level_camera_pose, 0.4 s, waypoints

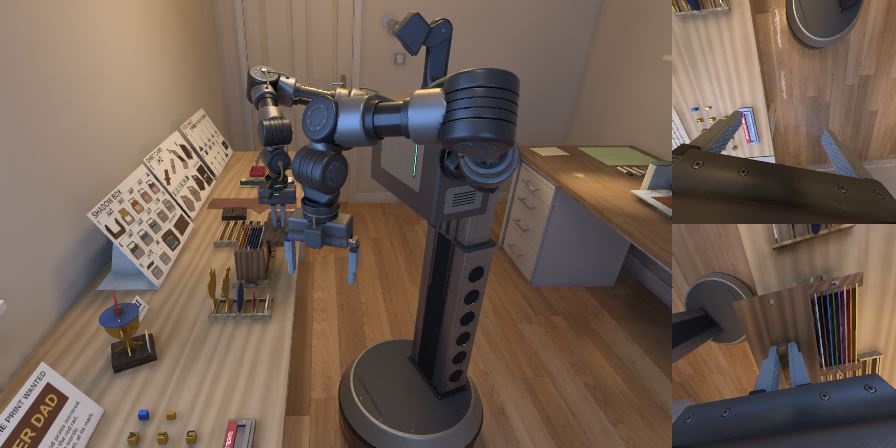R -174 605 1150, 0 100 0, -100 0 -3, 13. L -24 454 660, 0 100 0, 96 0 -29, 110. Base. Camera 793, 0 47 88, 100 -1 0
R456651538500600500400500497013 L494613415500600500596500471110 B500500500

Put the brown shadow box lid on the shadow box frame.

R446652537500600500400500497000 L494614415
